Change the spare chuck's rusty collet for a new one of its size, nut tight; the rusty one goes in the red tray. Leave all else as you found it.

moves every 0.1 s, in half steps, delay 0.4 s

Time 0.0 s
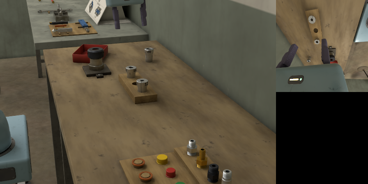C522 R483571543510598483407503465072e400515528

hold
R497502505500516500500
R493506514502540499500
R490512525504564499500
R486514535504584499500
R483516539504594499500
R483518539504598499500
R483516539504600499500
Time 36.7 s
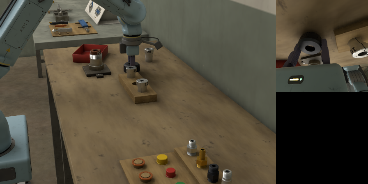C522 R491622589500600500513500401057e436532542

hold
hold
hold
hold
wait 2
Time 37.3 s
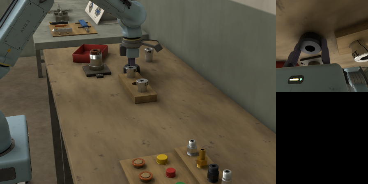C522 R491622589500600501513501401057e436532541

hold
R500500500500500500515
R500502500
R499504498498500501500
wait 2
R501496498
R501490496
R501470496
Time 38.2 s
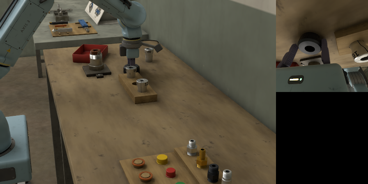C522 R491623589500600500513500401072e436532542

R499448498501498498500
R496426501503496487500
R490416503505496478500
R479426506505494472500
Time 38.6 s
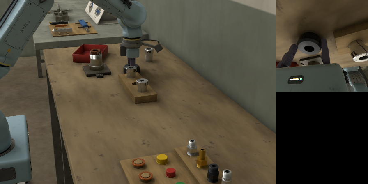C522 R491621588499600500513500401072e435531541

R467444507506492469500
R453462510506492469500
R443474511508492467500
R435484513507492465500
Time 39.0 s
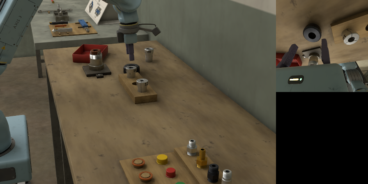C522 R489605588511599503516501401072e422523537

R431490514505492466500
R431492514506492469500
R439492512507492471500
R455494510505494478500
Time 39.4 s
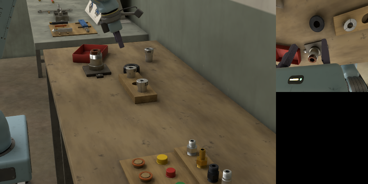C522 R478597591535593510522502402072e402516534

R471498508503496487500
R486500504
hold
hold
